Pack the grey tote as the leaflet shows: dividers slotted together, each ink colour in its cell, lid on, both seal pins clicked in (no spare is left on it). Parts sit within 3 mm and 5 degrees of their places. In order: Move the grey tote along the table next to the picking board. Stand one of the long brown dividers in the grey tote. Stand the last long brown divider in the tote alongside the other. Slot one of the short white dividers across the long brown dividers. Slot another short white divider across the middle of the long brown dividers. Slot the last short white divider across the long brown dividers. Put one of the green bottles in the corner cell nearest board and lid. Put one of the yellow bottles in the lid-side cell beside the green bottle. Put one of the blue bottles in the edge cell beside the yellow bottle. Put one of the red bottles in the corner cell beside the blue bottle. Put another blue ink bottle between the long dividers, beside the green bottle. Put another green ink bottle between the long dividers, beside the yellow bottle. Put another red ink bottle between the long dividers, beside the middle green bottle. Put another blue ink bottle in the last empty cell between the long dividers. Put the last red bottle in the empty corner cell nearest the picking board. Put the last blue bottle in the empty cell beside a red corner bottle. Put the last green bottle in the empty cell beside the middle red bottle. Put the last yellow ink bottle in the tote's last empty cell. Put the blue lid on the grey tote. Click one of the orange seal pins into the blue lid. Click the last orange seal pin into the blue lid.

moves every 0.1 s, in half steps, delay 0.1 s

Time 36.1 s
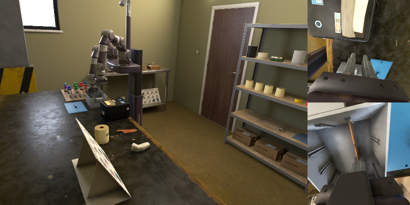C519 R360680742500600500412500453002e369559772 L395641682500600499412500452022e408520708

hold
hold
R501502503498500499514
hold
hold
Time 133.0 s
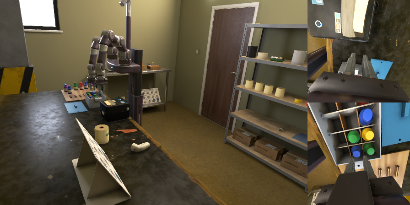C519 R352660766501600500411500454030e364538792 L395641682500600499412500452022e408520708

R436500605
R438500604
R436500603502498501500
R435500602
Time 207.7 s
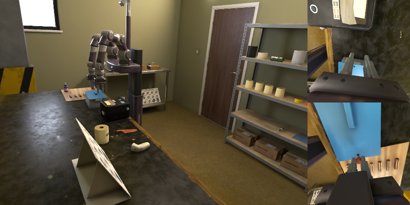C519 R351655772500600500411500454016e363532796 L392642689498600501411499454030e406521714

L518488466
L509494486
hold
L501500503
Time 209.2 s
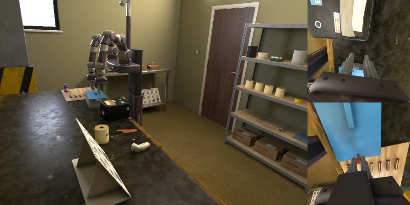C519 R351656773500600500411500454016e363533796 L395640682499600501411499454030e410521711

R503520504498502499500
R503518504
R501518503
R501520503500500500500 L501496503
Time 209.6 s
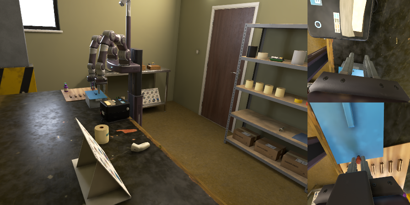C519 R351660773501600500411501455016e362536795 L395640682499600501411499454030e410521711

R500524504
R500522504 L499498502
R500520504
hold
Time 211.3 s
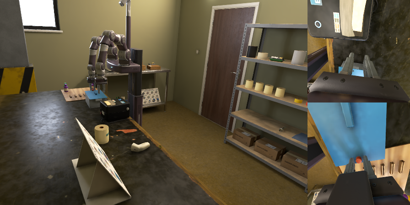C519 R351663773501600500411501455028e361539794 L395640683499600501411499454030e410521711

R499488530
R497480558
R497486587500498500500
R495498606
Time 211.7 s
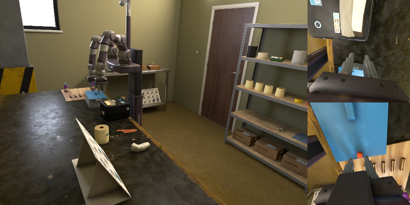C519 R351661778501600500411501455034e361536797 L395640682499600501411500454030e410521711

R494504616500498500500
R494504616
R496504617502498501500
R496506613
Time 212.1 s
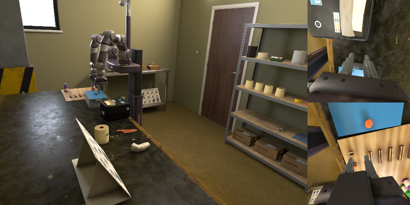C519 R349660800502600499411501454034e358534812 L395640682499600501411500454030e410521711

R498504590502498501500
R500502566e489498537
R502502538502498501500e483498512
Re484500497
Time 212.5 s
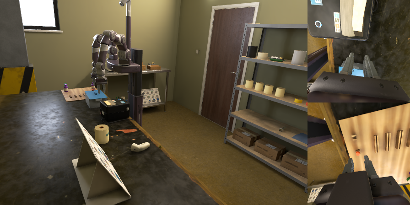C519 R349661818502600499412501452034e359535826 L395640683499600501411499454030e410521711

hold
hold
R501500503
hold
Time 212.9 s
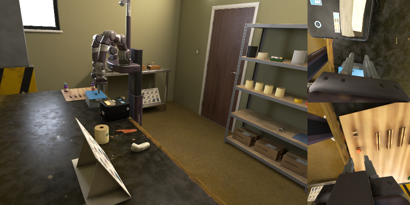C519 R349661820502600500412501452034e357535826 L395640682499600501411499454030e410521711

R501500503499500502494
R501510503
R500522504
R500528504502500501500
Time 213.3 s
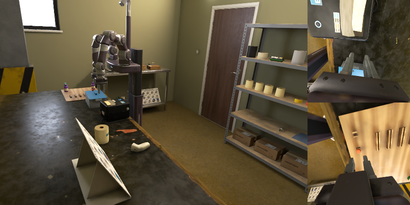C519 R349662820501600500412501452028e357536826 L395640682499600501411499454030e410521711

R501528503
R501530503499500502500e483528490
R501544503497500501500e475544488 Le498500499
R500564500
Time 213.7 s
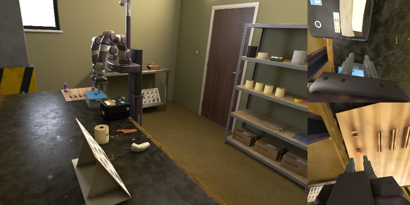C519 R349669821501600501412501452028e354541824 L395640682499600500411499454030e410521711

R501562503e464562479
R501546503e468546478 Le498500499
R501524503
hold
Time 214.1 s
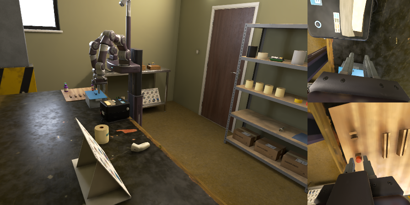C519 R349681821501600500412501452028e347553820 L395640682499600500411499454030e410521711

hold
R503498504500500500472
R501500503
hold
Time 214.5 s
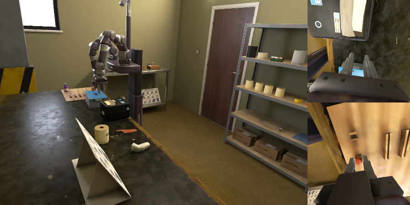C519 R349682821501600500412500452017e347554820 L395640683499600500411499454030e410521711

hold
R499498502
R501480503e495480496 Le500500500
R502454501e495456496 Le502500501
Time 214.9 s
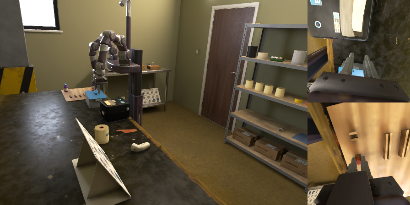C519 R349682821501600500412501452016e347554820 L395640682499600501411500454030e409521711

R502424501
R502402501
R505392498
R508394488
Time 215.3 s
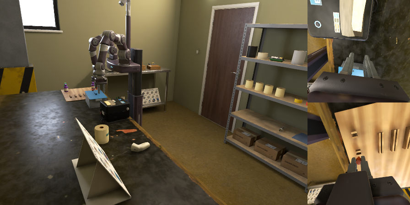C519 R348667820500600500412500452016e348540821 L395640682499600501411500454030e410521711

R516422457
R526458421
R532486398500502500500
R534498394
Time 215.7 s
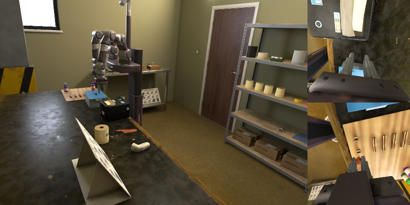C519 R351651811500600500412500452016e358524818 L395640683499600500411499454030e410521711

R536502395
R537498393
R533498411
R526498435
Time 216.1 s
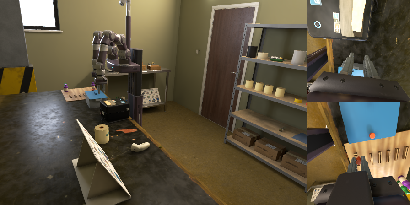C519 R357651789499600501412500453016e366525803 L395640682499600500411500454030e410521711

R517498449
R516498452
R515500454498502499500
R516500457
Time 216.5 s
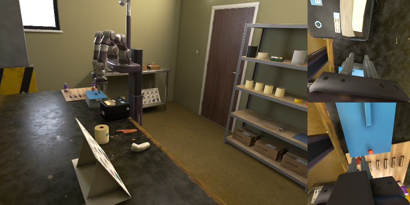C519 R362651777499600501412500453016e370527797 L395640682499600500411499454030e410521711

R516498461
R514498460
R514498460
R516498452
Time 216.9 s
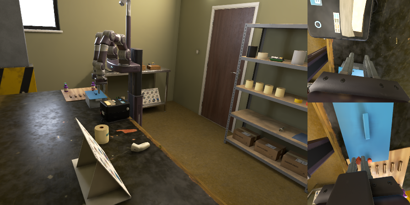C519 R365651767499600500411500453016e373529793 L395640682499600500411499454030e410521711

R522498429
R531498406
R534498394498502499500
R536498391
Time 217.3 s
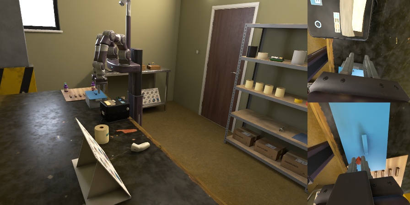C519 R369651753499600501411500453016e377533787 L395640682499600500411499454030e410521711

R534498394
R533498396
R531502404
R528508421
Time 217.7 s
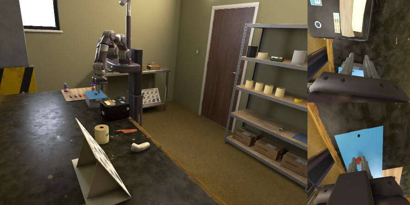C519 R376651730499600501411500454016e381543778 L395640682499600500411499454030e410521711

R517514450
R508516479496502498500
R503512495
R500508500
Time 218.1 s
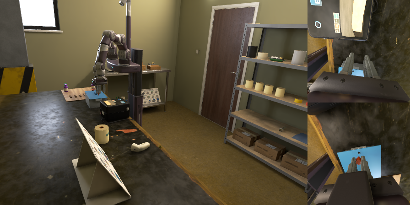C519 R379654718500600500411500455016e384553773 L395640682499600501411499454030e409521711

Re498488477
R501502503
R501500503
hold
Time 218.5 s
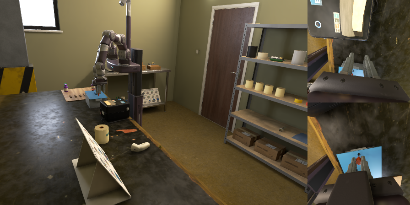C519 R379655717500600499411500455016e384554772 L395640682499600501411499454030e410521711

Re497482479
Re497482479
Re497482479
Re497482479
Re497482479
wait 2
R499508502501498498500
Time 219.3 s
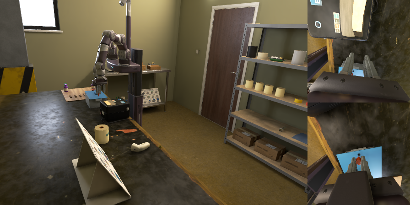C519 R379655717500600499411500455016e384554772 L395640682499600501411499454030e410521711

R499518502
R500524500
R500522500
R501522503
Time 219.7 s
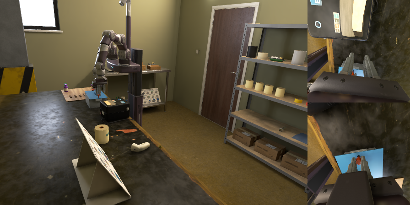C519 R379659717501600500411501454016e383558772 L395640682499600501411499454030e410521711

R501520503
R503524504
R503526504
R503520504
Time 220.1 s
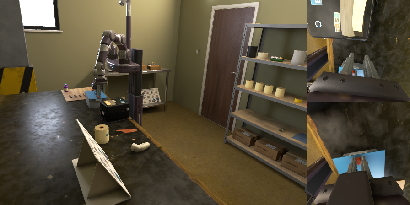C519 R379663717501600500411501454016e383562771 L395640683499600500411499454030e410521711

hold
hold
hold
R500502504
R500496504
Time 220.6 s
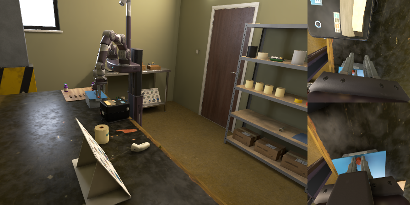C519 R379664717501600500411500454016e383563771 L395640683499600500411499454030e409521711

R500494504
hold
hold
R503494504498500499512
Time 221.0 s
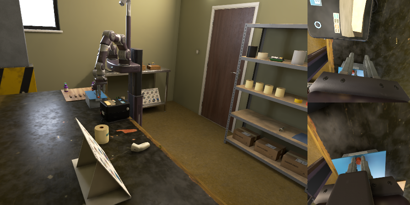C519 R379664717501600500411501454016e383562771 L395640682499600501411499454030e410521711

hold
R501494503500500500500
R500498504
R501494503
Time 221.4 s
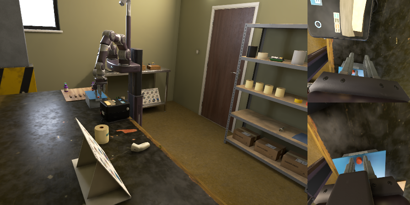C519 R379663717501600499411501454028e383562771 L395640682499600500411499454030e410521711

R501472503
R498446508
R486432531
R471430557
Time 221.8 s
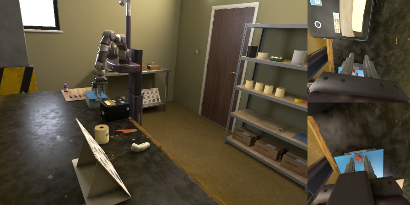C519 R379658717501600499411501454028e383557772 L395640682499600501411500454030e410521711

R458438580
R451446592502500501532
R448454597
R450456593
